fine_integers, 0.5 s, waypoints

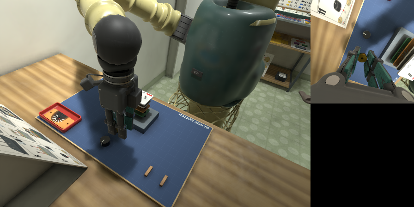R 724 81 919, 0 1 -100, -94 -34 0, 22. Camera 927 346 1291, -59 -47 -65, -68 73 10
72369,8068,91893,-25688,18001,30,2216

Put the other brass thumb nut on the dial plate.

66030,5898,96999,-31373,1598,28,0
